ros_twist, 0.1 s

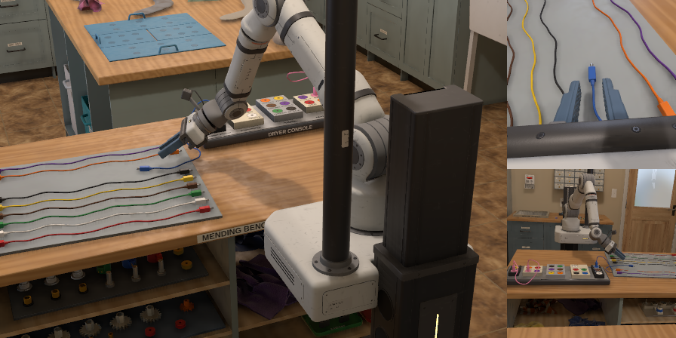R 644 302 65, 26 78 -57, 95 -32 -1, 26. Base. Camera -1238 728 937, 85 -30 -44, -35 -94 -2

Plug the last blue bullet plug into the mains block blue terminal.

twist: {linear: {x: 0.019, y: 0.048, z: -0.042}, angular: {x: 0.00, y: 0.00, z: -0.05}}
gripper: {position: 0.026}
cmd_vel: {linear: {x: 0.000, y: 0.000}, angular: {z: 0.00}}
